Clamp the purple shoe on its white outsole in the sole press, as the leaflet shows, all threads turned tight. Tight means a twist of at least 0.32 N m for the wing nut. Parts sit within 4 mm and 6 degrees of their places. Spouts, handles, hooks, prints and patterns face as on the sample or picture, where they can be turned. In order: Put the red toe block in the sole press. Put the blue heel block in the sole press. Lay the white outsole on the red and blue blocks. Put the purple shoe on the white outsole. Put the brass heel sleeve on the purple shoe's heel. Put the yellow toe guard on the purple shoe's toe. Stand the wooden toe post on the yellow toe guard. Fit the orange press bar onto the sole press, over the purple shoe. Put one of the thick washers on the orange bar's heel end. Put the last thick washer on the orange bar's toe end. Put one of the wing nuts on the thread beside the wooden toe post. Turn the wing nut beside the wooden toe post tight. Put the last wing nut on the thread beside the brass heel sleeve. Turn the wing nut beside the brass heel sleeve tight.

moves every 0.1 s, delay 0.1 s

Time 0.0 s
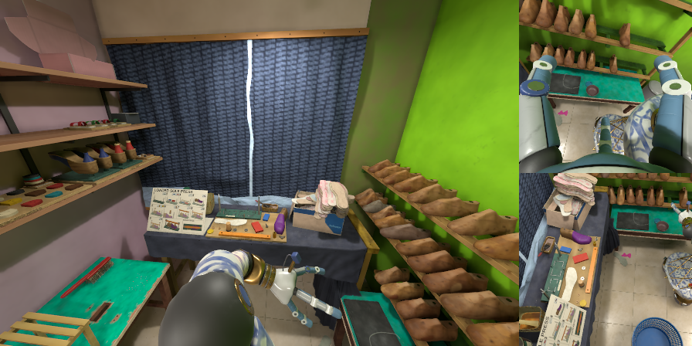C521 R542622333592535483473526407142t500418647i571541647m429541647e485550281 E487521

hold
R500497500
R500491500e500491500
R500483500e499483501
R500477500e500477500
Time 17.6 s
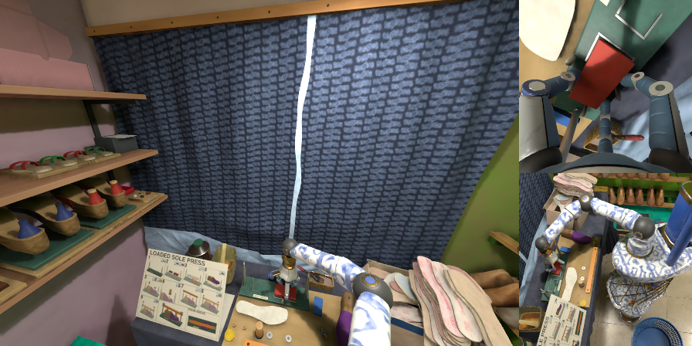C521 R533702399501600501518499598057t500453646i528516646m474515645e578618335 E487521

R501504501
R501503500
R500503499
R500503500500500500500
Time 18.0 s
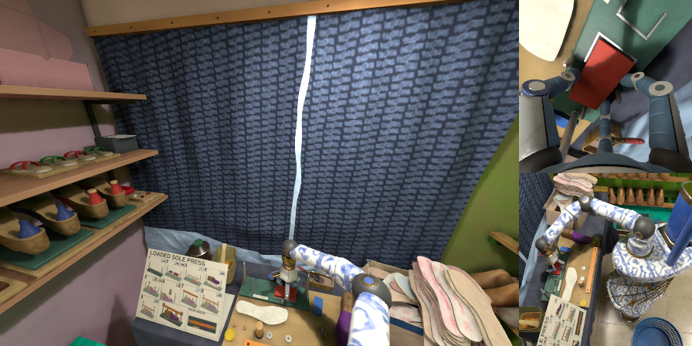C521 R533703400501600500517499599057t500452646i528516646m474514645e578619335 E487521

hold
hold
R500500500500500500500
hold
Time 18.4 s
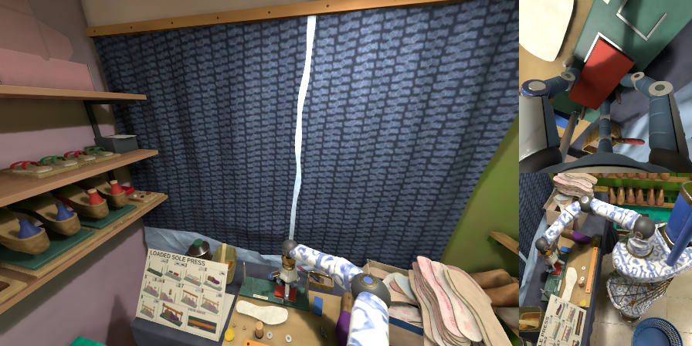C521 R533703400501600500517500599057t500452646i528516646m474514645e577619335 E487521

hold
hold
R500499500500500500500
hold
R500500500
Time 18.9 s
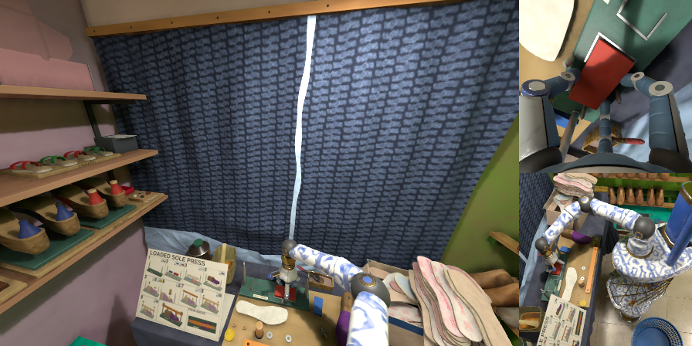C521 R533703400502600499517500599057t500452646i527516646m474514645e577619336 E487521

hold
Ri492489496m501494499
Rt500508499i497494498m500496499
Rt500499500i501500500m499500500
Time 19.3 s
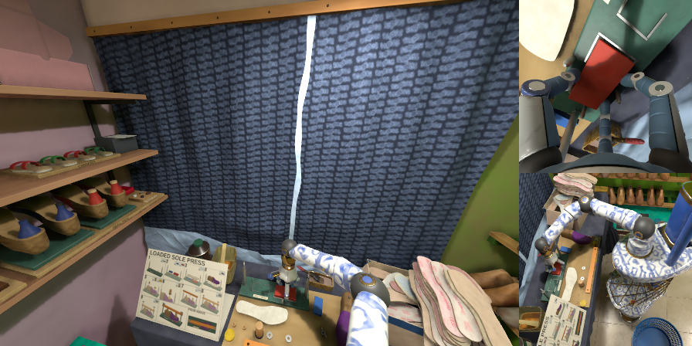C521 R533703400502600499517500599057t500453646i527517646m474514645e577619336 E487521

Rm499500500
Rt500499500i502500500m498500500
Rt500499500i502500500m497501500
R500500500t500498500i504501500m496501500
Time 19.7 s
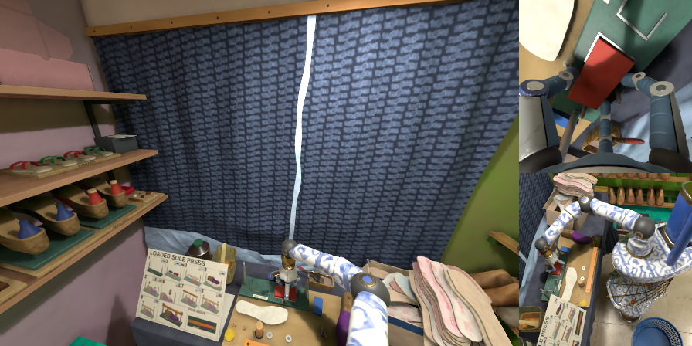C521 R533703400502600500517500599061t500449646i528518646m473516645e577619335 E487521

Rt500492500i515507500m485508501
Rt500491500i520510500m484509501
Rt500495500i520510500m487508501
Rt500501500i508504500
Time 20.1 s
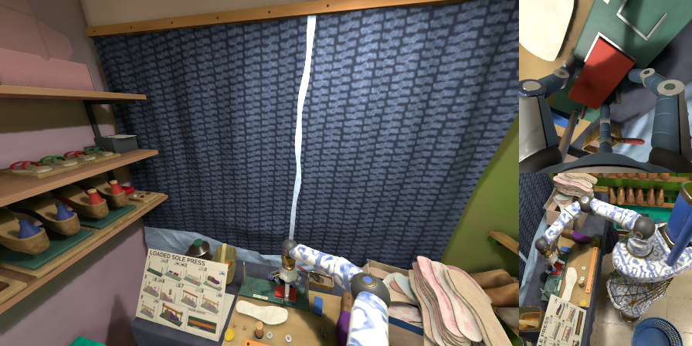C521 R533703400502600500517500599087t500441647i543525646m459523646e577619335 E487521

Rt500504500i499500500
Rt500505500i496498500
Rt500505500
hold
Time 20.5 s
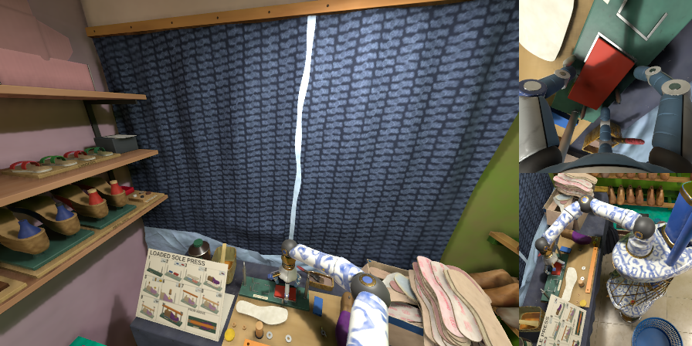C521 R533703400502600500517500599090t500445647i546527646m456525646e577619335 E487521

Rt500500501m501500500
R501501498500501500500t500504500i495497500m506497500
R502502496501504500500t500510500i490494500m509495500
R502502496t500511499m504497500
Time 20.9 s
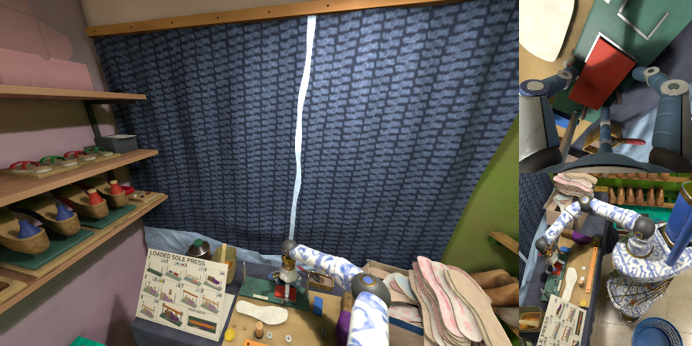C521 R533704399502600500518500598083t500449647i543525646m458524646e577619335 E487521

R501501498501502500500t500505500i496497500m504498500
Rt500501500i499499500
Rt500504499i495496499m507496499
Rt500508498i491494498m510493498
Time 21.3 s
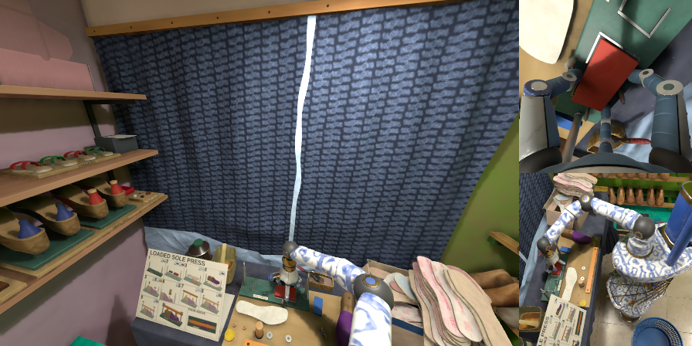C521 R533704398502600501521499598073t500455647i538523646m462522646e579619334 E487521

R499501500t500509499i489493498m511492498
Rt500509499m508493498
R499501500t500512498i492492498m508492498
R499501500i495492499m506492498
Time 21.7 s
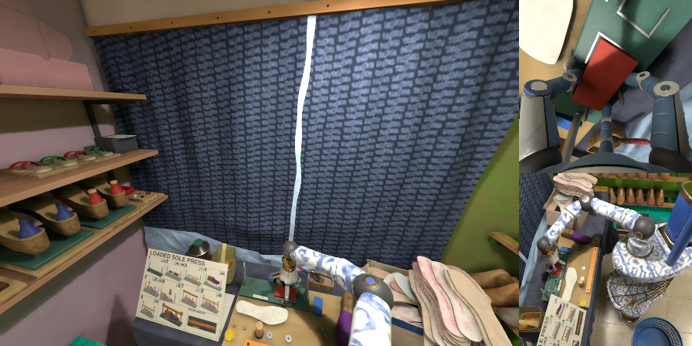C521 R533704398502600501521499598065t500455646i532521646m468521646e578619335 E487521

Rt500511499m505491499
Ri497491499m504491499
hold
Ri496493499m504493499
Rt500505499i499496499m501496499
Rt500501500i500501500m500501500
Rt500499500i501501500m499501500
Rt500499500i502501500m498501500
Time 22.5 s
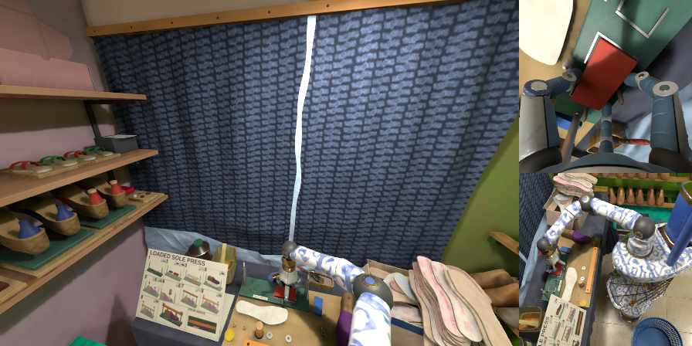C521 R533704398502600501521499598065t500454647i531521646m469521646e578619335 E487521

Rt500498500i503501500m497501500
Rt500497500i504502500m496502500
Rt500491500i512505501m487506501
Rt500491500i511504501m485506501
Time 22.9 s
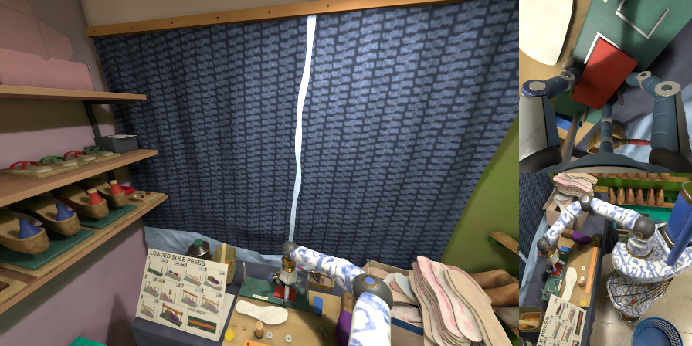C521 R533704398502600501521499598071t500451647i534523646m466522646e578619335 E487521

Rt500494499i510503500m484506500
Rt500501500i507502500m488504500
Rt500504500i504501500m491503499
Rt500504500
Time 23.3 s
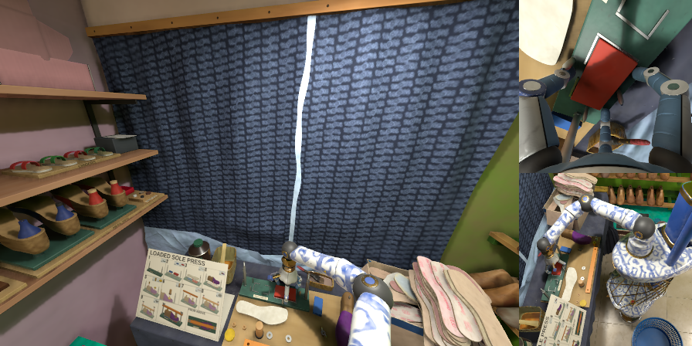C521 R533704398502600501521498598092t500445647i544526646m451528646e578619335 E487521

Rm500499500
Rm505498501
Ri501500501m502500501
R500493500t500506500i495497500m506498500
R500483500t500511500i490494500m510495500
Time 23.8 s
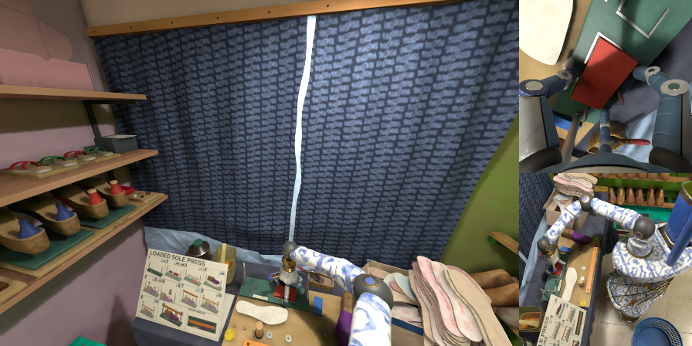C521 R533704398502600501521498598092t500448646i546526647m450528647e578619335 E487521

R500470500500504500500t500512500i490494500m511494500
R500461500501510500500t500511500i490494500m511494500
R501454500501515500500t500505500i496498500m511494500e503477495
R501450500501518500500t500504500i495498500m504498500
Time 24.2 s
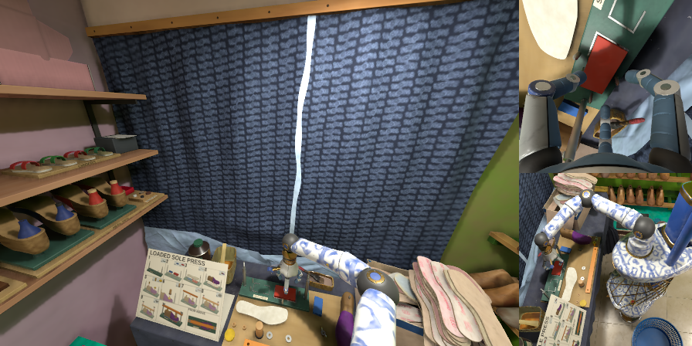C521 R533690399502600503530497595065t500462647i534520647m462522647e579612333 E487521

R502449498502521500500m504498500
R505449495502523499500t500504499i495497499m504498499
R511453488502524499500t500511497i486492496m514492496
R517461481503525500500t500502500i497498500m502499500
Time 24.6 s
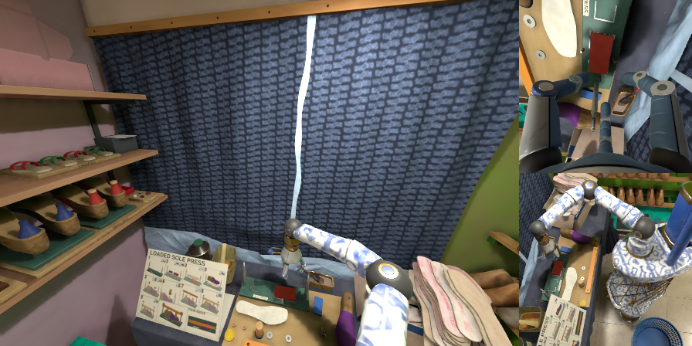C521 R535669397503600505558494581054t500466646i530517646m468518646e581600329 E487521

R526475474503525501500t500497501i503502501e522480469
R535489471502525501500e527487463
R542497478502524501500e524491465
R547500490503524501500e519496471
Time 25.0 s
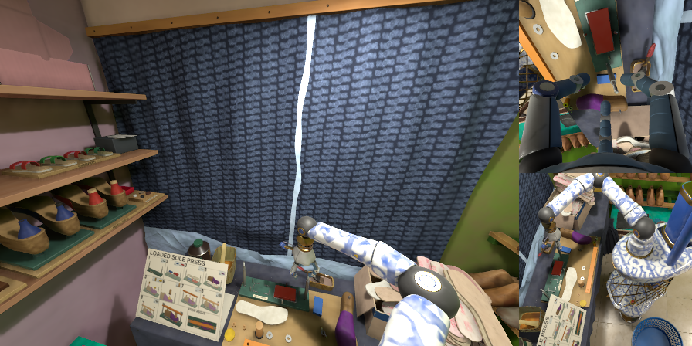C521 R547660386505599509584491554053t500465646i530517647m470518646e589590316 E487521

R547505502503522501500t500499500e514502481
R544513510503521501500e510508490
R533526510502518501500e508513497
R519540507502515501500e506519503
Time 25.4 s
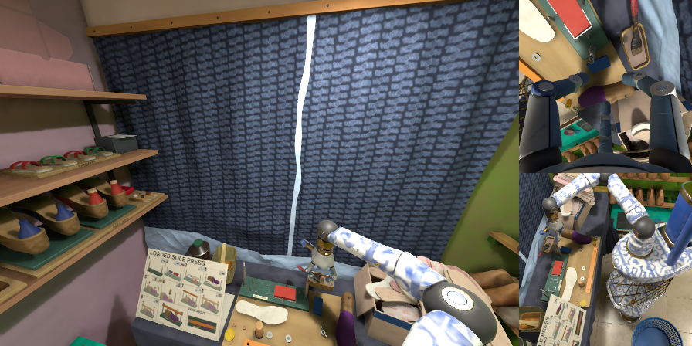C521 R566664387506599512597491524055t500464646i531518647m469518646e596590307 E487521

R508548503502510500500e505522506
R502551501e504525508
R499549500500501500500e503524508
R499545499500500500500e501522508
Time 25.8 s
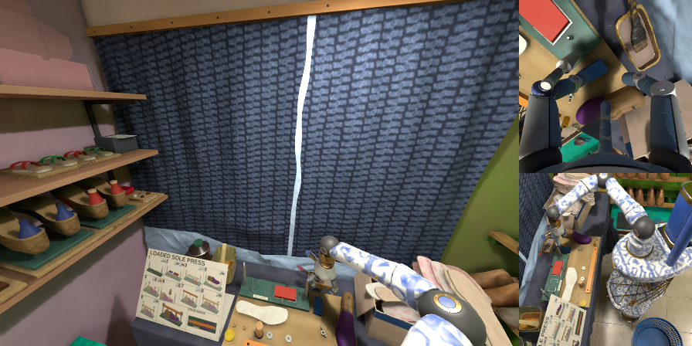C521 R570684389507599513599491512055t500464646i531518647m469518646e598599309 E487521

R499537499e500519507
R499528499e501517504
R499517500
hold
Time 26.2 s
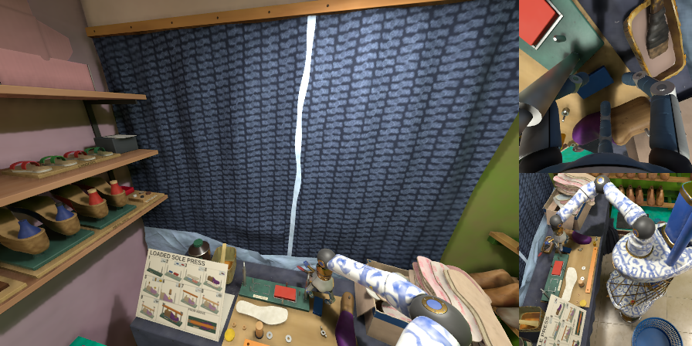C521 R569698388507599513599492512055t500464646i531518647m469518646e599608312 E487521

hold
hold
hold
R501505500t500503500i498498500m502499500
R501511499t500507498i491494497m509495497
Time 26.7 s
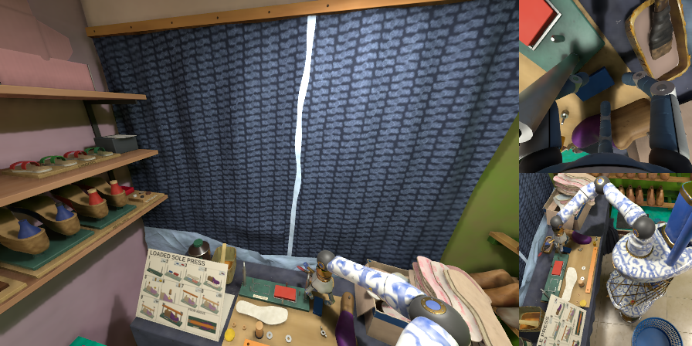C521 R569699389507599513599491512055t500464646i531518647m469518646e599609312 E487521

R501514500t500502500i498499500m501499500
R500514500t500507498i491495497m509495497
R500513500t500498501i503502501m497501501
R500509500m497501501
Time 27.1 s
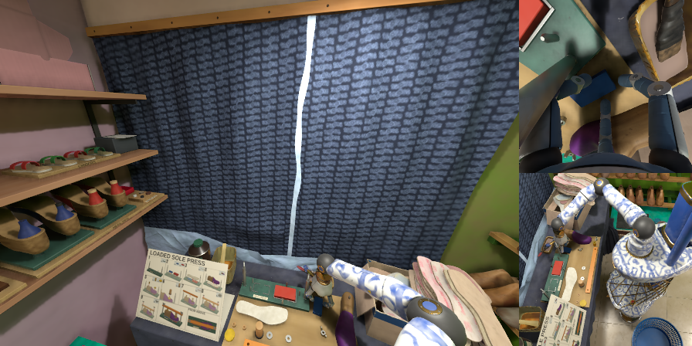C521 R570705388507599513599492512044t500469646i525515646m474515645e599612313 E487521

R500505499
Rm497502502
Rm499501501
hold
